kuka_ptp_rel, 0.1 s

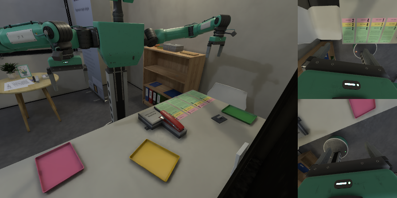R joints 90 70 -80 117 94 -98 48, 490 -359 1118, 0 0 -100, 0 -100 0, 110. L joints 141 80 -127 102 100 -101 20, 482 537 1189, 0 0 -100, 0 -100 0, 110. Torso joints 709. Base. Camera 1116 -330 1361, -76 43 -49, 48 88 4

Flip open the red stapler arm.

R: PTP_REL {A1 -0.24, A2 -1.25, A3 0.03, A4 1.04, A5 -1.25, A6 0.70, A7 3.08}
R: GRIP(70.0)
L: PTP_REL {A1 -1.21, A2 -0.97, A3 0.11, A4 0.67, A5 0.54, A6 1.31, A7 1.88}
L: GRIP(70.0)
